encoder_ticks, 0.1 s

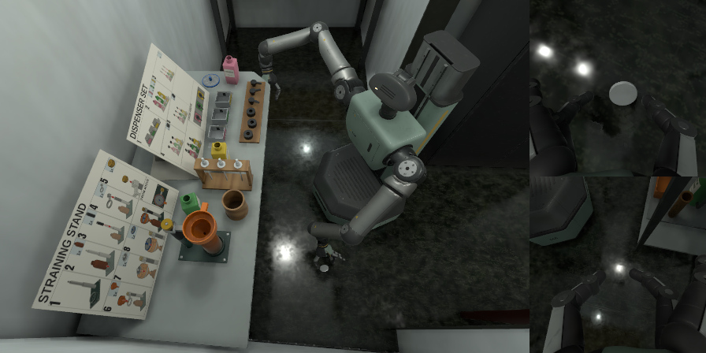R joints 19 107 -41 84 -70 51 89, 335 -580 477, 10 54 -83, 98 -18 1, 34, tips 0 -27 145, 23 102 129, 0 25 147, -23 102 129. L joints 56 20 -125 67 -65 -36 -31, 403 340 53, 6 57 -82, 100 -8 2, 71, tips 0 46 145, 23 -103 129, 0 -43 146, -23 -100 131. Torso joints 227. Base. Camera 765 556 1794, -13 -45 -88, -92 38 -6
2262,3264,1583,3008,1248,2634,3064,34,0,-27,145,23,102,129,0,25,147,-23,102,129,2684,2275,628,2806,1305,1636,1695,71,0,46,145,23,-103,129,0,-43,146,-23,-100,131,227,0,0,2048

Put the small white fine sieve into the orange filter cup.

2262,3264,1583,3008,1248,2634,3064,34,0,-27,145,23,102,130,0,24,147,-23,102,130,2677,2248,614,2793,1300,1616,1686,72,0,46,145,23,-103,129,0,-44,146,-23,-103,128,227,0,0,2048
